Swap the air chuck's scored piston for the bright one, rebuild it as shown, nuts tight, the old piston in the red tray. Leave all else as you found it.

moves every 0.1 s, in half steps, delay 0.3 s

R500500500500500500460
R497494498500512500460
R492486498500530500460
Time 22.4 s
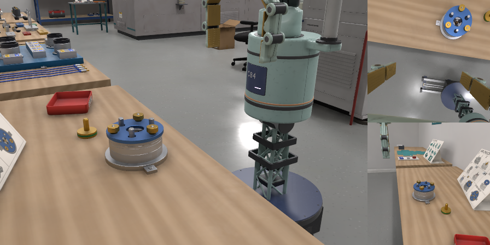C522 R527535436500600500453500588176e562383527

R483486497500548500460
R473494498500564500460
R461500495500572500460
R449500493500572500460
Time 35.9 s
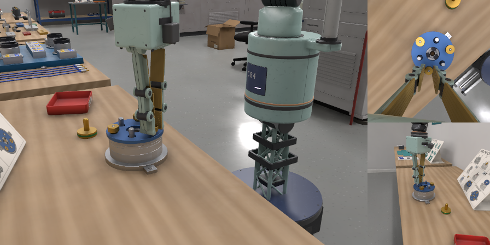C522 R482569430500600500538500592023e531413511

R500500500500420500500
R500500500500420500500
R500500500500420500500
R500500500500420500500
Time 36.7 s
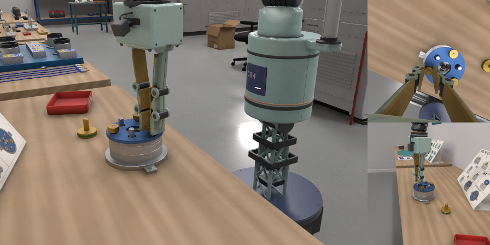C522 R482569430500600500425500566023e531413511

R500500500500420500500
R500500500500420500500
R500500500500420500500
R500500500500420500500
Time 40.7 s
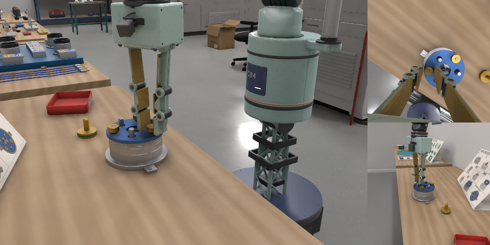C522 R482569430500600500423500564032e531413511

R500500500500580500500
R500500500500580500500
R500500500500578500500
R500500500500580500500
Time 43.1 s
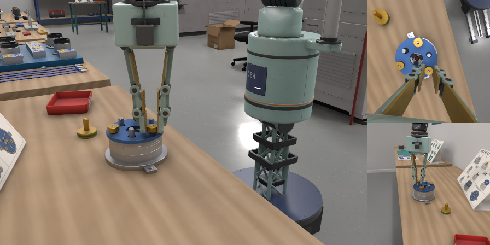C522 R482569430500600500600500499023e531413511

R500500500500466500500
R500500500500432500500
R500500500500420500500
R500500500500420500500
R500500500500420500500
R500500500500420500500
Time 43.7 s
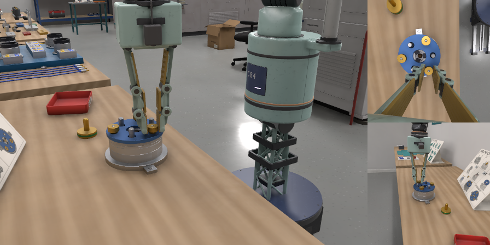C522 R482569430500600500597500524023e531413511

R500500500500422500500
R500500500500422500500
R500500500500420500500
R500500500500420500500
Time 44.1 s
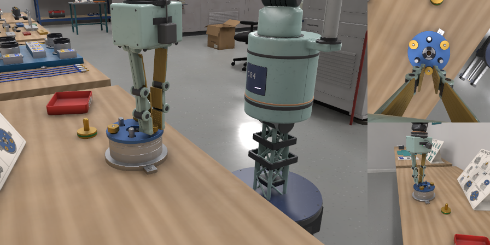C522 R482569430500600500559500581023e531413511

R500500500500420500500
R500500500500420500500
R500500500500420500500
R500500500500420500500
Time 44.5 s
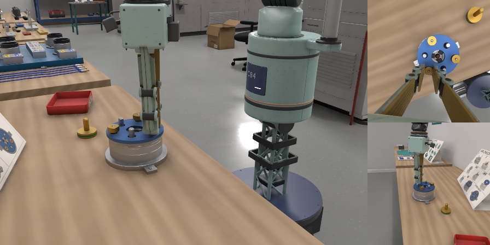C522 R482569430500600500501500600023e531413511

R500500500500420500500
R500500500500420500500
R500500500500420500500
R500500500500420500500
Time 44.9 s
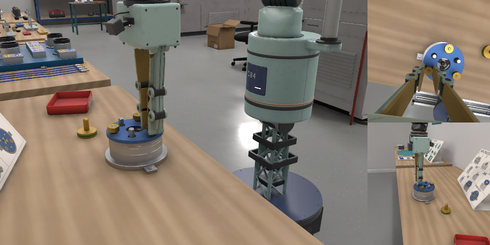C522 R482569430500600500443500582023e531413511

R500500500500420500500
R500500500500420500500
R500500500500420500500
R500500500500420500500
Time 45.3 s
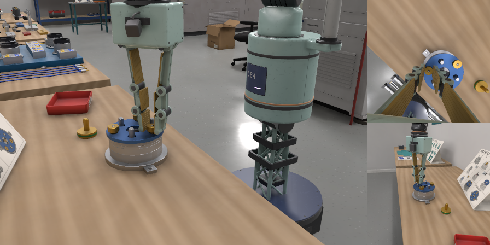C522 R482569430500600500406500533023e531413511

R500500500500420500500
R500500500500420500500
R500500500500420500500
R500500500500420500500
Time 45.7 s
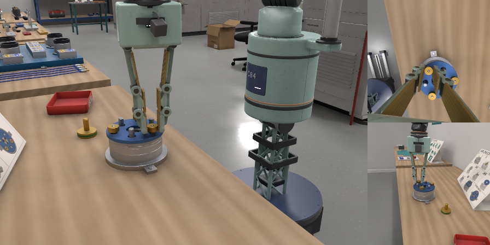C522 R482569430500600500404500472023e531413511

R500500500500420500500
R500500500500422500500
R500500500502420501500
R500500500502420501500
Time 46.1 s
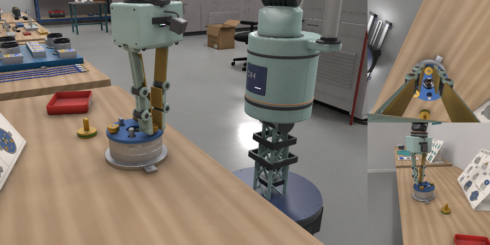C522 R482569430500600500438500422023e531413511

R498500499500420500500
R498500499500420500500
R498500499500420500500
R498500499500430500510
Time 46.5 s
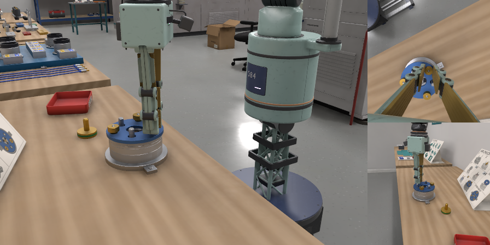C522 R482569430500600500495500400023e531413511

R498500499500462500500
hold
hold
R500500500500500500500
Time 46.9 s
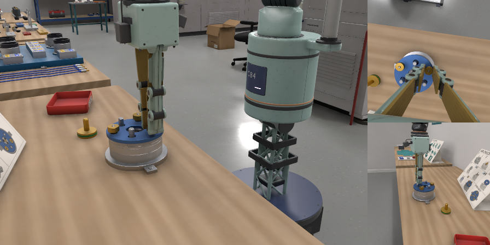C522 R482569430500600500548500412023e531413511

hold
R500500500500510500500
R500500500500542500500
R500500500500570500500
R500500500500580500500
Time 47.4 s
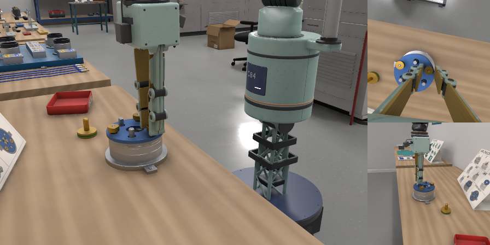C522 R482569430500600500549500413033e531413511

R500500500500580500500
R500500500500580500500
R500500500500580500500
R500500500500580500500
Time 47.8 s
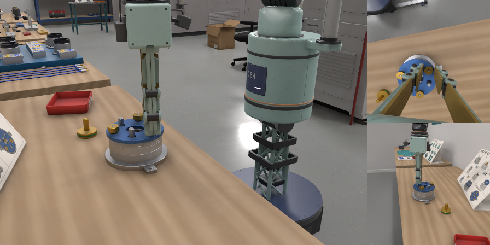C522 R482569430500600500507500400033e530413511

R500500500500580500500
R500500500500580500500
R500500500500580500500
R500500500500580500500
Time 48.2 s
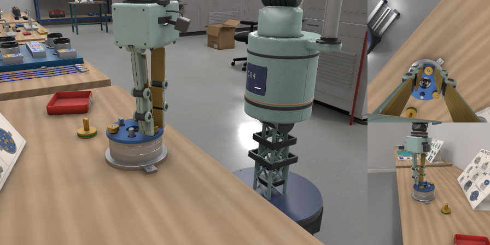C522 R482569430500600500454500411033e531413511

R500500500500578500500
R500500500500578500500
R500500500500580500500
R500500500500580500500
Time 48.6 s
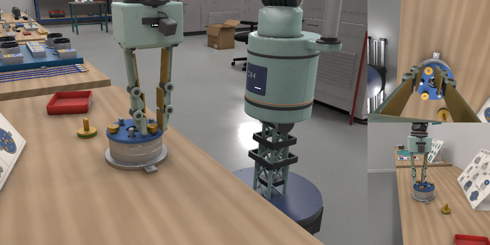C522 R482569430500600500407500462033e531413511

R500500500500580500500
R500500500501580498500
R500500500501580498500
R500500500500580500500
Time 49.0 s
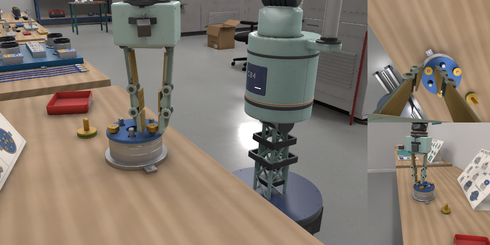C522 R482569430500600500401500515033e531413511

R500500500500580500500
R500500500500578500500
R500500500500578500500
R500498500500580500500
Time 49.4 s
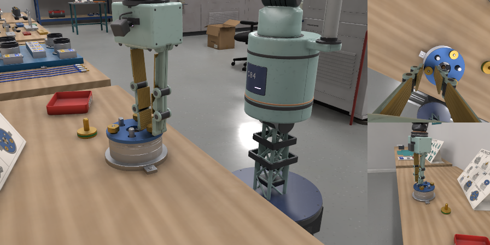C522 R482569430500600500434500575033e531413511

R500500500500580500500
R500502500500580500500
R500500500500580500500
R500498500500580500500
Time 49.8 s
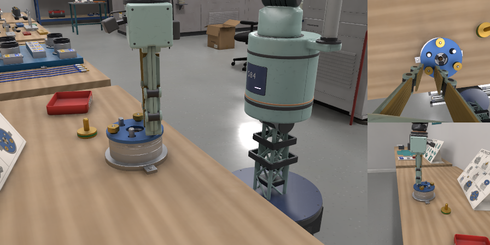C522 R482568430500600500489500599033e531413511

R500500500500580500500
R500500500500580500500
R500500500500580500500
R500500500500580500500
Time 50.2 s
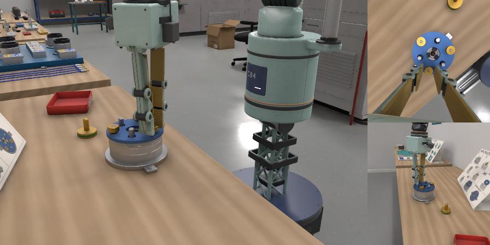C522 R482569430500600500543500590033e531413511

R500500500500580500500
R500500500500578500500
R500500500500562500500
R500500500500532500500
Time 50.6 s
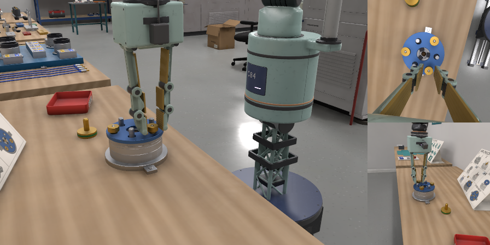C522 R482569430500600500591500542033e531413511

hold
hold
R500500500500498500483
hold
